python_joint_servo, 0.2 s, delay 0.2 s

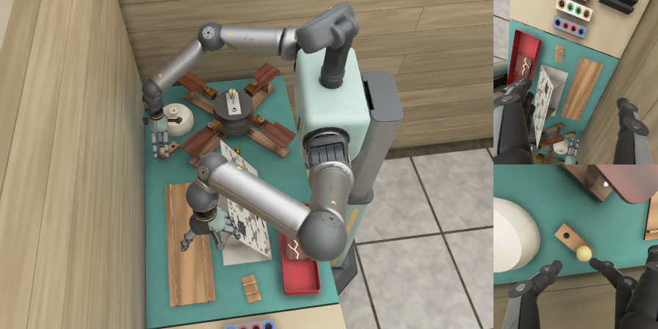R joints 89 20 -125 59 -58 17 41, 645 -228 98, -1 2 -100, -4 100 2, 42, tips 0 -30 145, 23 103 129, 0 29 147, -23 102 129. L joints 164 59 -147 121 -85 32 -24, 408 383 441, 0 0 -100, 94 35 0, 126, tips 0 76 145, 23 -74 147, 0 -74 147, -23 -74 147. Torso joints 850. Base. Camera 312 895 1565, -1 -56 -83, -100 2 0
right.servo_j([1.550, 0.354, -2.174, 1.032, -1.010, 0.295, 0.722])
right.gripper.move(0.042)
right.move_thumb(0.000, -0.030, 0.145)
right.move_index(0.023, 0.103, 0.129)
right.move_middle(0.000, 0.029, 0.147)
right.move_ring(-0.023, 0.102, 0.129)
left.servo_j([2.866, 1.025, -2.573, 2.112, -1.481, 0.565, -0.418])
left.gripper.move(0.126)
left.move_thumb(0.000, 0.076, 0.145)
left.move_index(0.023, -0.074, 0.147)
left.move_middle(0.000, -0.074, 0.147)
left.move_ring(-0.023, -0.074, 0.147)
torso.move(0.850)
base.move(0.000, 0.000, 0.000)

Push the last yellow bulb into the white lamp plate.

right.servo_j([1.525, 0.291, -2.197, 0.940, -0.989, 0.334, 0.653])
right.move_index(0.023, 0.102, 0.130)
right.move_ring(-0.023, 0.102, 0.130)
